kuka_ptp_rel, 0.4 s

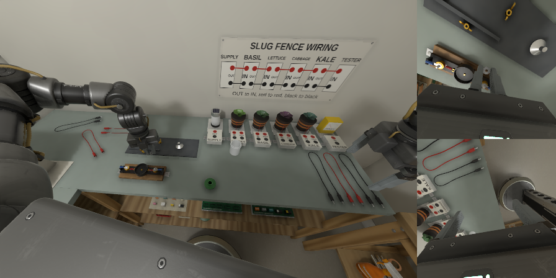R joints 137 49 -127 123 -75 25 -116, 428 -355 271, 0 0 -100, -100 -7 0, 110. L joints 103 56 -117 118 -72 -2 -3, 436 377 86, 1 0 -100, 45 -89 0, 16. Torso joints 771. Base. Camera 126 19 615, 64 16 -75, 24 -97 0

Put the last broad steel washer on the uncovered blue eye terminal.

R: PTP_REL {A1 -0.16, A2 0.12, A3 -0.10, A4 -0.02, A5 0.08, A6 -0.21, A7 -0.11}
L: PTP_REL {A1 1.25, A2 11.45, A3 -0.61, A4 5.77, A5 -2.98, A6 -2.53, A7 31.26}
L: GRIP(13.0)
SET_torso({t1 1.2})
